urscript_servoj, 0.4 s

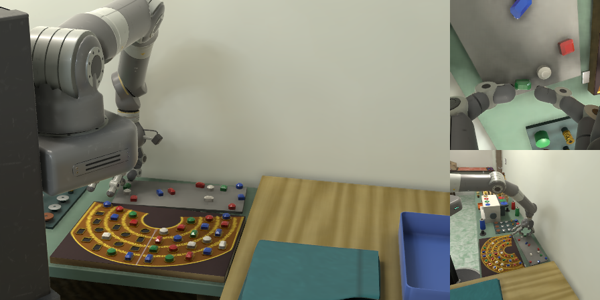R joints -31 84 26 57 -48 60 -158, 518 467 29, -10 -4 -99, -93 -36 11, 25, tips 0 -25 158, 30 123 159, 0 23 161, -30 124 157. Torso joints 899. Base. Camera -590 -1088 892, 64 67 -37, 73 -68 2
servoj([-0.5489, 1.4580, 0.4571, 1.0006, -0.8375, 1.0443, -2.7634])
rq_move(214)
set_thumb([0.000, -0.025, 0.158])
set_index([0.030, 0.123, 0.159])
set_middle([0.000, 0.023, 0.161])
set_ring([-0.030, 0.124, 0.157])
set_torso([0.899])
set_base([0.000, 0.000, 0.0000])

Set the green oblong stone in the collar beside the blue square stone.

servoj([-0.5529, 1.4808, 0.4552, 0.9795, -0.8381, 1.0370, -2.7650])
rq_move(213)
set_index([0.030, 0.125, 0.157])
set_base([0.000, 0.000, -0.0001])
